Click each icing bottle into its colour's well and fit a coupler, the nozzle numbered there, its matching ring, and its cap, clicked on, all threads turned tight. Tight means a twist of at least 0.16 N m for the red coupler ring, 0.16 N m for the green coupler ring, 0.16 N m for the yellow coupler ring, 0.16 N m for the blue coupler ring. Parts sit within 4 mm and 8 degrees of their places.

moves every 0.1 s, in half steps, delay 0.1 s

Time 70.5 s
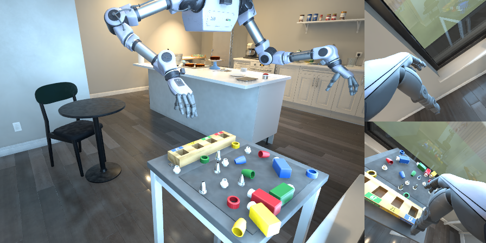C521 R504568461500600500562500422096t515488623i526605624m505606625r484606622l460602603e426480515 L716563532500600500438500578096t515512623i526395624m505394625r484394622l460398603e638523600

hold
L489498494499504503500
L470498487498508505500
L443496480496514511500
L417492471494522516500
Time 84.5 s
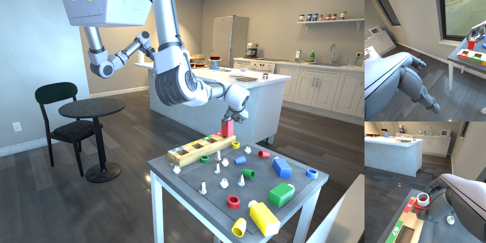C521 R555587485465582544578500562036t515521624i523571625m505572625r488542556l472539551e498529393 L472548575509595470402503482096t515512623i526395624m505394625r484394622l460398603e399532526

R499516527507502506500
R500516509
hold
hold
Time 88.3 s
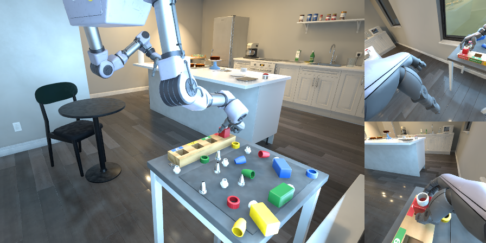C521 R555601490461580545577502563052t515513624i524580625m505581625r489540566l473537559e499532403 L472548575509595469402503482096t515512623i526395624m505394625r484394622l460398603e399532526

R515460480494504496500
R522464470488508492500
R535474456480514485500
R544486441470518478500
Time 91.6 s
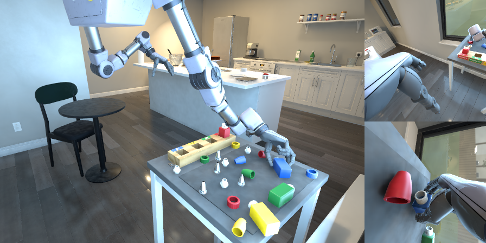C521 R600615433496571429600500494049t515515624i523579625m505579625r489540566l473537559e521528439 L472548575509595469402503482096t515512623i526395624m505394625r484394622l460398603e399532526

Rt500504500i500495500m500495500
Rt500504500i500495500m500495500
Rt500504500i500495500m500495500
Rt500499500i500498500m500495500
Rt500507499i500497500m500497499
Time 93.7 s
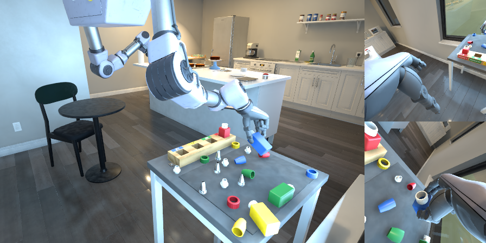C521 R568588438515597482572501570036t515521624i523572625m505572625r488542556l473539551e495514370 L472548575509595469402503482096t515512623i526395624m505394625r484394622l460398603e399532526

R422498511529438535500
R430498510523444536500
R437500511517450534500
R438500513514450535500
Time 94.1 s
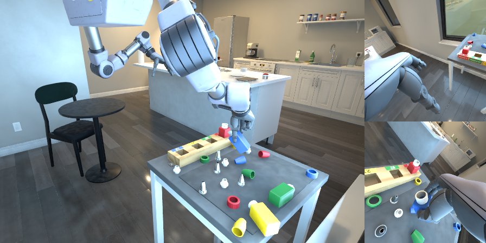C521 R551588440494600501537501593036t515521624i523572625m505572625r488543556l472540551e507499359 L472548575509595469402503482096t515512623i526395624m505394625r484394622l460398603e399532526

R436500513510448537500
R432498515507444541500
R423500519503440545500
R417500524498440545500
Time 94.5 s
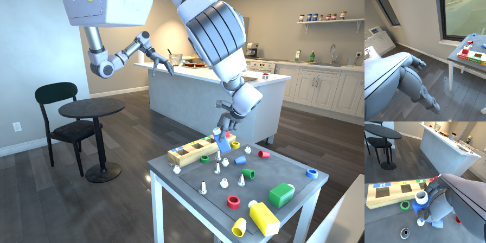C521 R535588443466594497496501600036t515521624i523572625m505572625r488543556l472540551e517499363 L472548574509595469402503482096t515512623i526395624m505394625r484394622l460398603e399532526

R411500527494440544500
R409502526490442542500
R409504526486446537500
R413506526485452531500
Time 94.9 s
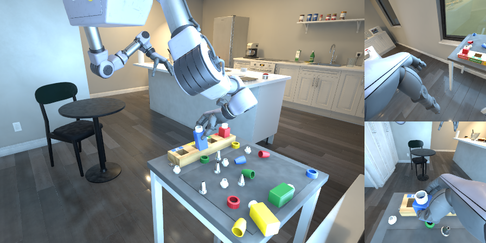C521 R515588446447581474456500590036t515521624i523572625m505572625r488543556l472540551e506521381 L472548575509595469402503482096t515512623i526395624m505394625r484394622l460398603e399532526

R423508524486462524500
R448512517489476514500
R472518510491486509500
R491516504
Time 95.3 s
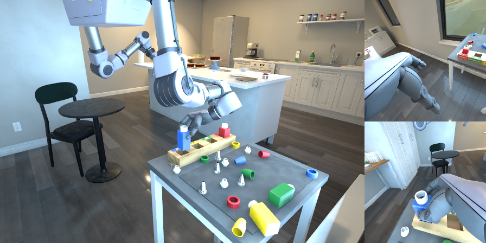C521 R503591449444571457439500579036t515521624i523572625m505572625r488543556l472540551e494531397 L472548575509595469402503482096t515512623i526395624m505394625r484394622l460398603e399532526

hold
hold
R501500502500500500500
hold
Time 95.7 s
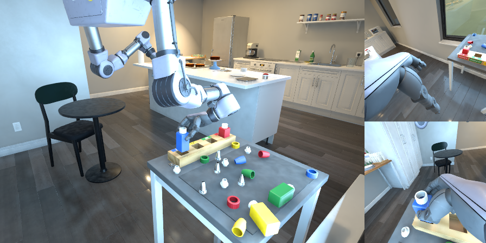C521 R502592449444571456438500579036t515520624i523572625m505572625r488543556l472540551e494532399 L472548575509595469402503482096t515512623i526395624m505394625r484394622l460398603e399532526

R499506503500498500500
R496514506502496499500
R494516507
R497510503502498499500
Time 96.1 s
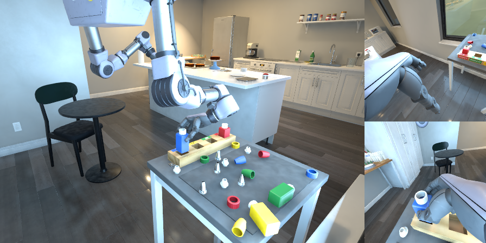C521 R502594450445571456437499578037t515520624i523572625m505572625r488543556l472540551e492533402 L472548575509595469402503482096t515512623i526395624m505394625r484394622l460398603e399532526

R502508499
R500512500
R500522500
R501530502
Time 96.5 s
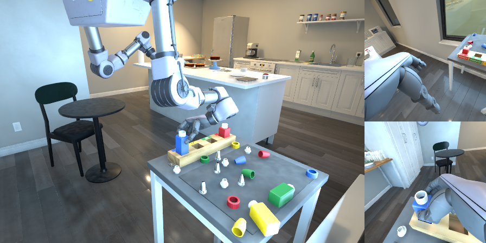C521 R502597450446571456437499577037t515520624i523572625m505572625r488543556l472540551e492533403 L472548575509595469402503482096t515512623i526395624m505394625r484394622l460398603e399532526

R501532502
R500528500
R500522500
R501514502
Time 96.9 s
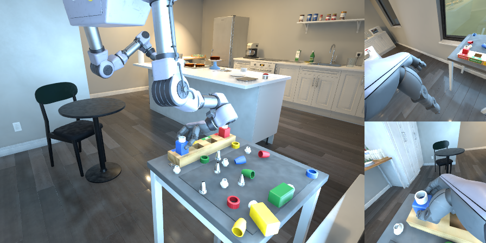C521 R502603450445571456437499577037t515520624i523572625m505572625r488543556l472540551e492534407 L472548575509595469402503482096t515512623i526395624m505394625r484394622l460398603e399532526

R501508502
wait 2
Rt500516497i500492499m500493498
Rt500505500i500498500m500498500
Rt500499500i500501500m500501500
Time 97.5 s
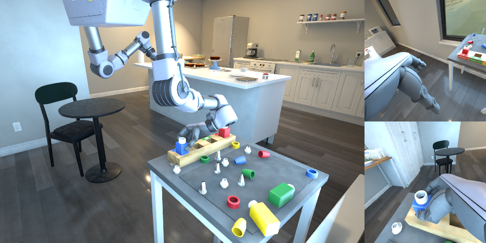C521 R502604450446571456436499577037t516520624i523572625m505572625r488543556l472540551e492534408 L472548575509595469402503482096t515512623i526395624m505394625r484394622l460398603e399532526

hold
Ri500501500m500501500
Rt500500499i500501500m500501500
Rt500497500i500504500m500504500
Rt499494500i501507500m500507500r500499503l500499503
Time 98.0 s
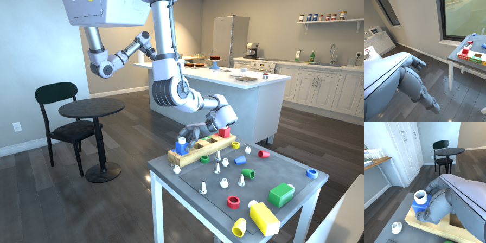C521 R502604450446572456437499577043t516517624i523574625m505574625r488543556l472540551e492534408 L472548575509595469402503482096t515512623i526395624m505394625r484394622l460398603e399532526

Rr500498506l500498505
Rt499498500r500497507l501498505
Ri500501500r500498506l500499505
Rr500499504
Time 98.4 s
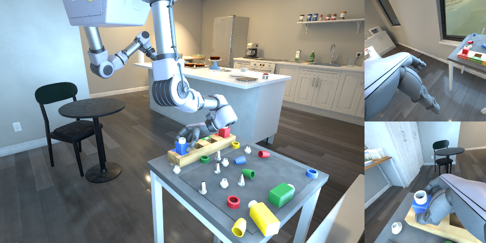C521 R502604450446572456437499577053t515513624i524580625m505580625r489540563l473538557e492534408 L472548575509595469402503482096t515512623i526395624m505394625r484394622l460398603e399532526

hold
Rr500500502l500500501
Rl500500501
hold
R502494499
R506478504
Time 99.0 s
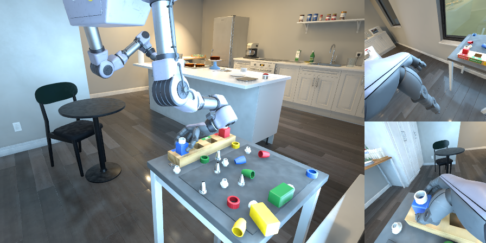C521 R502604450446572456437499577052t515513624i524580625m505580625r489540566l473538559e492534407 L472548575509595469402503482096t515512623i526395624m505394625r484394622l460398603e399532526

R510458508
R514434511
R512420508498502501500
R512426497492504497500
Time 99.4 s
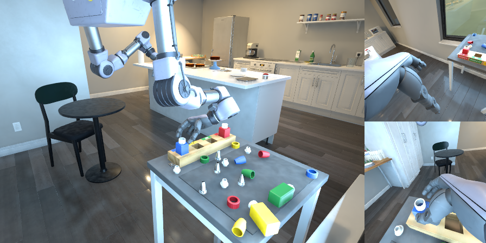C521 R504591452446572456437500578052t515513624i524580625m505580625r489540566l473538560e495533402 L472548575509595469402503482096t515512623i526395624m505394625r484394622l460398603e399532526

R512446482481508493500
R520470461466516487500
R528488439451526478500
R534504425440532470500
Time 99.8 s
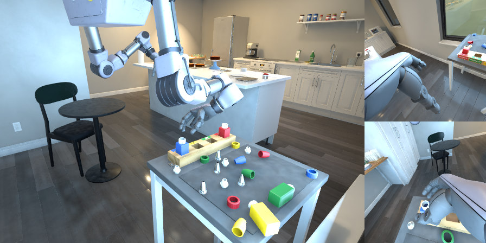C521 R508583444447566446447524581052t515513624i524580625m505580625r489540566l473538560e497529392 L472548575509595469402504482096t515512623i526395624m505394625r484394622l460398603e399532526

R536512420436534465500
R540516418434536460500
R540516418436536456500
R540514418440534448500
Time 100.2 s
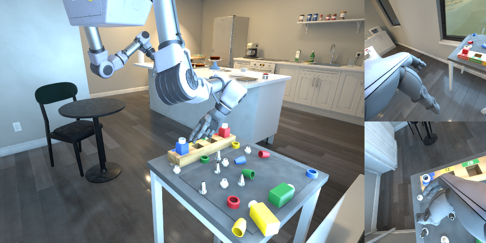C521 R517586427448552432481570568052t515513624i524580625m505580625r489540566l473538560e497524384 L472548575509595469402504482096t515512623i526395624m505394625r484394622l460398603e399532526

R540510418442532445500
R541506420447530440500
R544502421452528438500
R544498423456526432500
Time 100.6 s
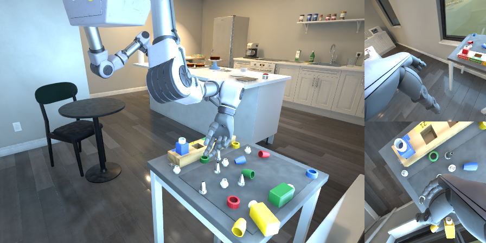C521 R526587410451546426529589536052t515513624i524580625m505580625r489540566l473538560e492522379 L472548575509595469402504482096t515512623i526395624m505394625r484394622l460398603e399532526

R548494421461522428500
R551490422468514424500
R552486424478508422500
R553482428488500420500
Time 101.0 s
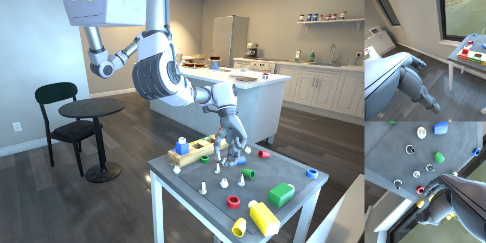C521 R537585394467551421575565510052t515513624i524580625m505580625r489540566l473538560e484517372 L472548575509595469402504482096t515512623i526395624m505394625r484394622l460398603e399532526

R554478430495492421500
R554478430508482426500
R552482431519474435500
R544496436523472454500
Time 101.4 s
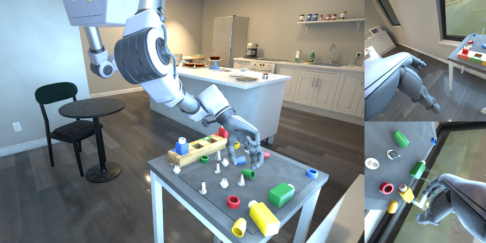C521 R550581379505563422596517521052t515513624i524580625m505580625r489540566l473538560e482501358 L472548575509595469402503482096t515512623i526395624m505394625r484394622l460398603e399532526

R533516446523474472500
R521540458518482486500
R512560468511488495500
R508580483505494498500
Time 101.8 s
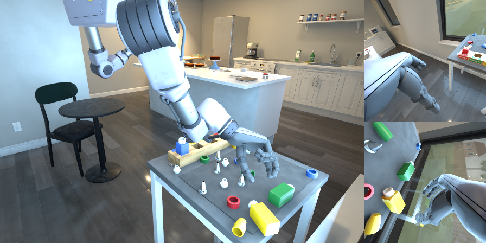C521 R556588370525570433594501535052t515513624i524580625m505580625r489540566l473538560e485493352 L472548575509595469402503482096t515512623i526395624m505394625r484394622l460398603e399532526

R504586494
R499574503
R498550501501500502500
R500526500
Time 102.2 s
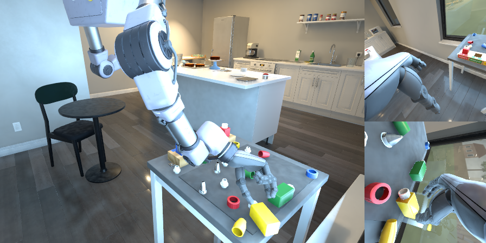C521 R556603370525570434593500536052t515513624i524580625m505580625r489540566l473538560e482506361 L472548575509595469402503482096t515512623i526395624m505394625r484394622l460398603e399532526

hold
R500500500
hold
R500504500497502499500
R503524501489512494500
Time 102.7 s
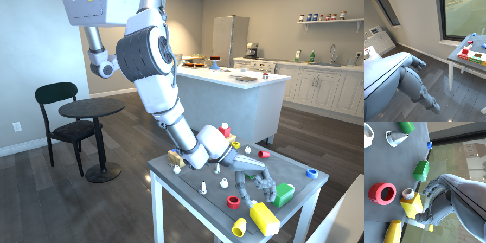C521 R556605369525570433593500536052t515513624i524580625m505580625r489540566l473538560e482507362 L472548575509595469402503482096t515512623i526395624m505394625r484394622l460398603e399532526

R505542502481518491500
R502550505484514494500
R501544502
R500526500
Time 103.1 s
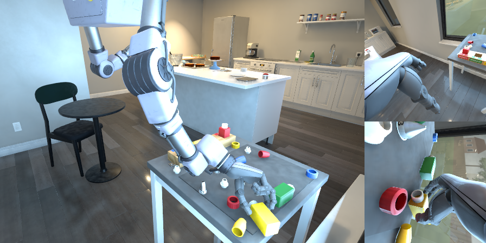C521 R557614370521562425596499527052t515513624i524580625m505580625r489540566l473538560e482518374 L472548575509595470402503482096t515512623i526395624m505394625r484394622l460398603e399532526

hold
hold
Rm500499500
Rt500504500i500496500m500496500
Rt500505500i500495500m500495500
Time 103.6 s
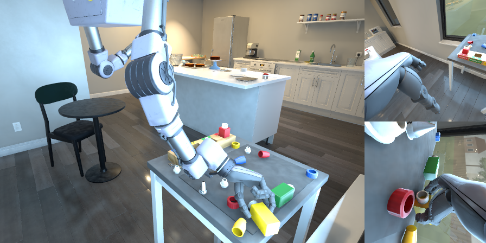C521 R557615370521562425596499527051t515514624i523580625m505579625r489540566l473538560e482519375 L472548575509595469402503482096t515512623i526395624m505394625r484394622l460398603e399532526

Rt500505500i500495500m500495500
Rt500504500i500495500m500495500
Rt500504500i500495500m500498500
Rt500504500i499495500m500500499
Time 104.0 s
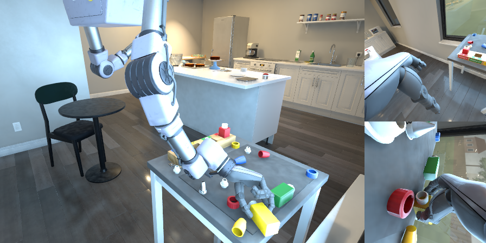C521 R557615370521562425596499527040t515519624i523574626m505574626r489540566l473538560e482519375 L472548575509595469402503482096t515512623i526395624m505394625r484394622l460398603e399532526

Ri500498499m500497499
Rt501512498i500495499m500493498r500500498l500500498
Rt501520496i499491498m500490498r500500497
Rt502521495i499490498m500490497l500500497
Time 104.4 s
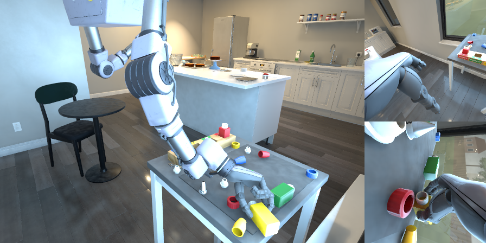C521 R557615370521562425596499527037t515520624i523573625m505573625r489540565l473538558e482519375 L472548575509595469402503482096t515512623i526395624m505394625r484394622l460398603e399532526

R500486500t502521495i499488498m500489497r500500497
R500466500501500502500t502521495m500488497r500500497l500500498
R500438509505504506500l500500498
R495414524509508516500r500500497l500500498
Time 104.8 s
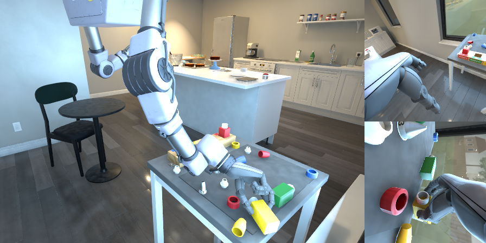C521 R557608370519564426597501526036t515521624i523572625m505572625r489540561l473538556e481514369 L472548575509595469402503482096t515512623i526395624m505394625r484394622l460398603e399532526

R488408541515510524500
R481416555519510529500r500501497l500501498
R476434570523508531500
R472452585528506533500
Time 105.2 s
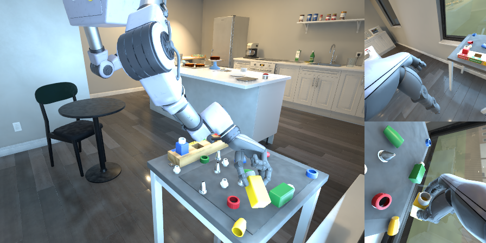C521 R552591381501576435596517521036t515521624i523572626m505572625r488541558l473538553e485502358 L472548575509595469402503482096t515512623i526395624m505394625r484394622l460398603e399532526

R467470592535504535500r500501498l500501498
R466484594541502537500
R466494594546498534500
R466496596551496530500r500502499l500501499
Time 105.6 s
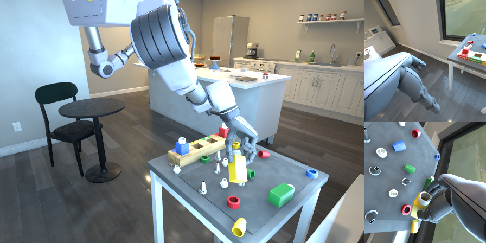C521 R544588402479589458590534528036t515521624i523572626m505572625r488542556l472539551e493496354 L472548575509595469402503482096t515512623i526395624m505394625r484394622l460398603e399532526

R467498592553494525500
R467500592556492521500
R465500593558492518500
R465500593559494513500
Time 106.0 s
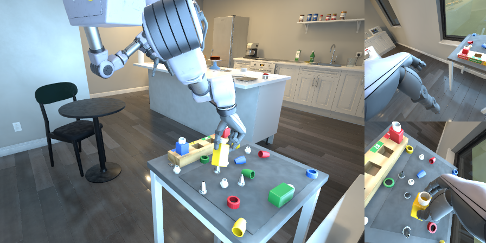C521 R535588423466594492582534547036t515521624i523572626m505572625r488543555l472540551e496493353 L472548575509595469402503482096t515512623i526395624m505394625r484394622l460398603e399532526

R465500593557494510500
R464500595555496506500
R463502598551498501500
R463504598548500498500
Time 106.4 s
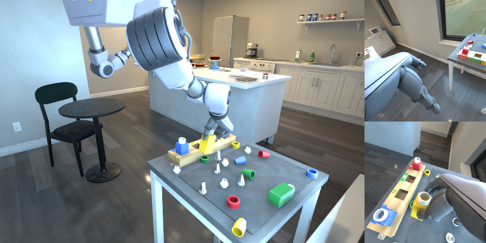C521 R527588443461588526578517560036t515521624i523572626m505572625r488543555l472540551e485502358 L472548575509595469402503482096t515512623i526395624m505394625r484394622l460398603e399532526

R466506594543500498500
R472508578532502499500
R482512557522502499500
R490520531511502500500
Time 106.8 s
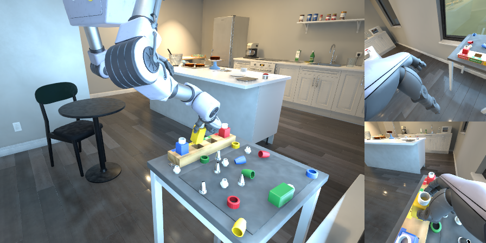C521 R520589461462580547578501562036t515521624i523572626m505572625r488543555l472540551e473512368 L472548575509595470402503482096t515512623i526395624m505394625r484394622l460398603e399532526

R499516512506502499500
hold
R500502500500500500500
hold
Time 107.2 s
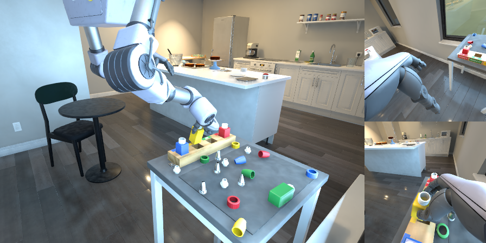C521 R520591462462579549579499562036t515521624i523572626m505572625r488543555l472540551e472514370 L472548575509595469402503482096t515512623i526395624m505394625r484394622l460398603e399532526

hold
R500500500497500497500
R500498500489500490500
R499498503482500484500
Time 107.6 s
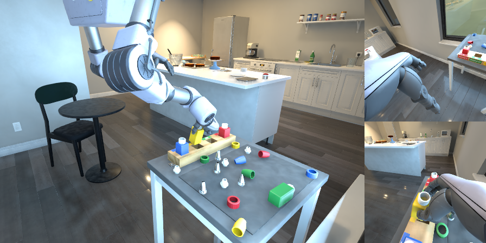C521 R520591462465582546579499562037t515520624i523572626m505572625r488543555l472540551e469515372 L472548575509595469402503482096t515512623i526395624m505394625r484394622l460398603e399532526

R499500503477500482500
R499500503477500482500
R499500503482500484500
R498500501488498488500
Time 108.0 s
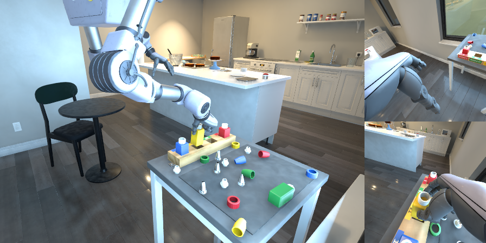C521 R520592462476591532579499562037t515520624i523572626m505572625r488543555l472540551e459517379 L472548575509595469402503482096t515512623i526395624m505394625r484394622l460398603e399532526

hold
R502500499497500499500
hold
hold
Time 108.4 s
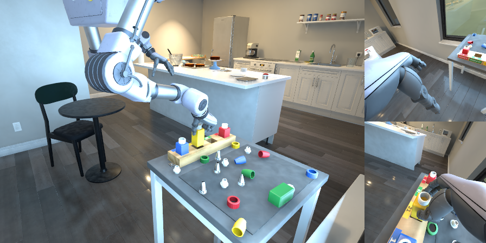C521 R520592462477593529578499562037t515520624i523572626m505572625r488543555l472540551e457518381 L472548575509595469402503482096t515512623i526395624m505394625r484394622l460398603e399532526

hold
R501504502
R499512503499500498500
R499516503
R500520500
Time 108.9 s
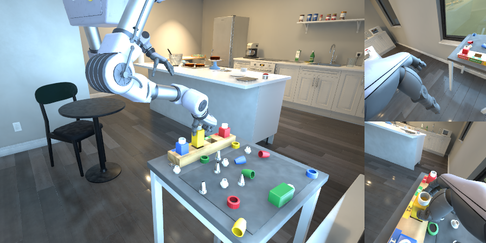C521 R520594462478593529578499562037t515520624i523572626m505572625r488543555l472540551e457518382 L472548575509595469402503482096t515512623i526395624m505394625r484394622l460398603e399532526

R502526499
R499532498
R500530500
R500524500
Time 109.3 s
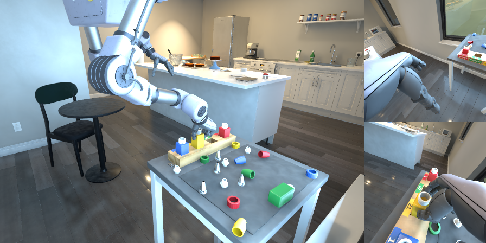C521 R520600462478593529578499562037t515520624i523572626m505572625r488543555l472540551e458520384 L472548575509595469402503482096t515512623i526395624m505394625r484394622l460398603e399532526

R500518500
R500512500
R500506500
hold
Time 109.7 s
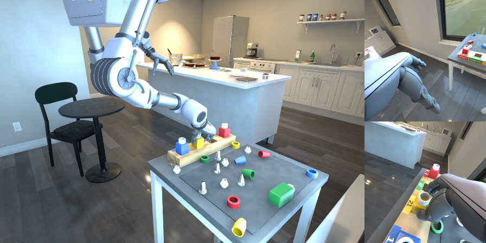C521 R520603462478593529578499562037t515520624i523572626m505572625r488543555l472540551e458521385 L472548575509595469402503482096t515512623i526395624m505394625r484394622l460398603e399532526

hold
Rt501511498i500494499m500494498
Rt499500500i500499500m500499500
Rt500499500i500501500m500501500
hold
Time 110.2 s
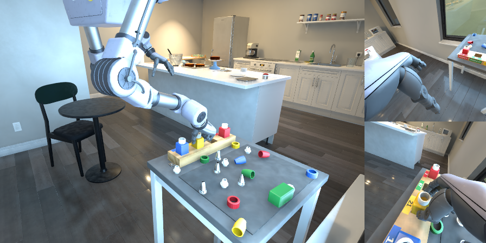C521 R520603462478593529578499562040t515518625i523573626m505573626r488543555l472540551e458521385 L472548575509595469402503482096t515512623i526395624m505394625r484394622l460398603e399532526

Rt500500499i500501500m500501500
Rt500499500i500501500m500501500
Rt500496500i501505500m500505500
Rt500494500i501508499m500508499r500498505l500499504
Rt500496500i501506500m500506500r500497506l501497505
Rr500499506l501498506
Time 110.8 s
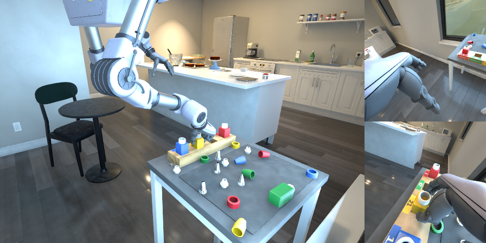C521 R520603462478593529578499562051t515514624i523579625m505579625r488542558l472539553e458521385 L472548575509595469402503482096t515512623i526395624m505394625r484394622l460398603e399532526

Rr500499505l500499505
Ri500499500r500499505
Rl500500502
Rt500501500
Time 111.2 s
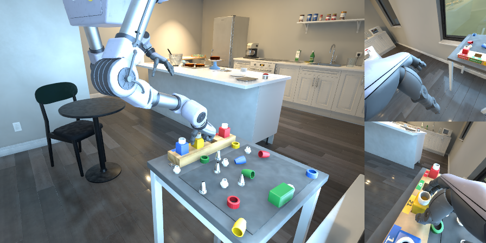C521 R520603462478593529578499562053t515513624i524581626m505581626r489540565l473538559e458521385 L472548575509595469402503482096t515512623i526395624m505394625r484394622l460398603e399532526

hold
hold
R502490499
R503472497
R508460490499504498500
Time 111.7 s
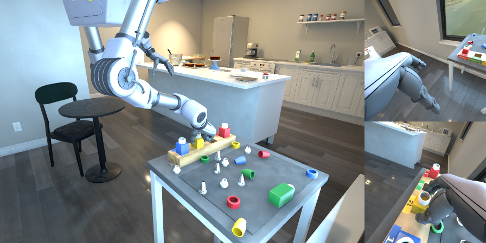C521 R520602462478593529578499562053t515513624i524580626m505581626r489540566l473538559e458520384 L472548575509595469402503482096t515512623i526395624m505394625r484394622l460398603e399532526

R516460477497510497500
R534468463491518495500
R550480445486528493500
R563492435483538490500
